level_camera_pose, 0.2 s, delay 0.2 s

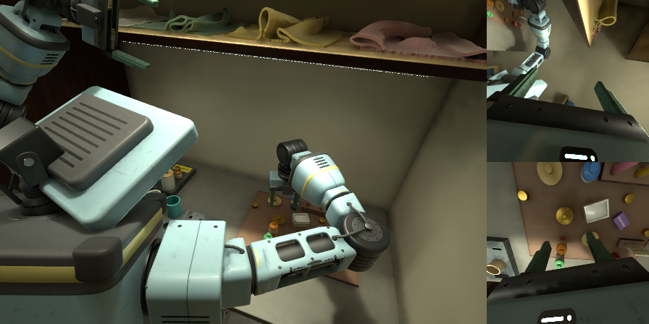R 155 608 638, 0 100 0, 100 0 -4, 68. L -189 87 556, 92 32 -21, 31 -95 -4, 110. Base. Camera 734, 2 57 82, 100 -3 0
R539652409500600500600500496068 L453522389592532479531405496110 B500500500

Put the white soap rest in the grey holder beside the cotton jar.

R558660414500600500600500503068
